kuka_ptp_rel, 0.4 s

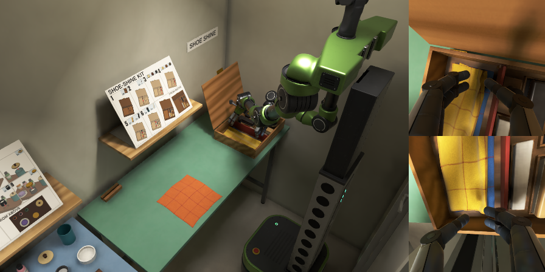R joints 10 -8 99 50 -99 84, 406 -166 933, -1 19 -98, 1 -98 -19, 26, tips 0 -22 146, 12 21 147, -12 21 147. L joints -40 36 41 10 -44 124, 606 -167 934, 32 23 -92, 15 -97 -19, 26, tips 0 22 145, 12 -21 147, -12 -21 147. Torso joints 808. Base. Camera -288 1229 2240, 47 -59 -66, -78 -63 0

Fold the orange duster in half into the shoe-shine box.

R: PTP_REL {A1 -0.37, A2 -0.47, A3 2.61, A4 0.34, A5 -1.09, A6 1.95}
R: GRIP(25.8)
L: PTP_REL {A1 0.14, A2 -1.77, A3 5.41, A4 -0.44, A5 -3.66, A6 0.63}
L: GRIP(25.8)
